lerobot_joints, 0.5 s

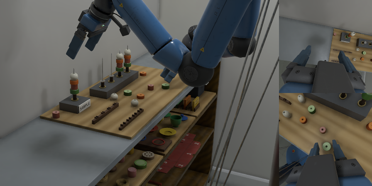R joints 55 -7 97 35 -86 -85, 367 -408 62, 51 27 -82, 47 -88 0, 46. L joints -12 13 122 0 -105 0, 549 118 308, 49 -10 -87, -21 -98 0, 94. Torso joints 803. Base. Camera 108 1289 651, 20 -91 -36, -97 -22 2
{"right_j1.pos": 55.5, "right_j2.pos": -7.4, "right_j3.pos": 97.4, "right_j4.pos": 34.9, "right_j5.pos": -86.3, "right_j6.pos": -84.5, "right_grip.pos": 49, "left_j1.pos": -11.9, "left_j2.pos": 13.0, "left_j3.pos": 122.3, "left_j4.pos": -0.1, "left_j5.pos": -105.3, "left_j6.pos": -0.2, "left_grip.pos": 100, "t1.pos": 802.6, "forward.pos": 0.0, "left.pos": 0.0, "turn_left.pos": 0.0}

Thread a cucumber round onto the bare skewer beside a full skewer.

{"right_j1.pos": 55.6, "right_j2.pos": -6.9, "right_j3.pos": 93.0, "right_j4.pos": 35.0, "right_j5.pos": -83.2, "right_j6.pos": -86.8, "right_grip.pos": 30, "left_j1.pos": -11.9, "left_j2.pos": 13.0, "left_j3.pos": 122.3, "left_j4.pos": -0.1, "left_j5.pos": -105.3, "left_j6.pos": -0.2, "left_grip.pos": 100, "t1.pos": 802.6, "forward.pos": 0.0, "left.pos": 0.0, "turn_left.pos": 0.0}
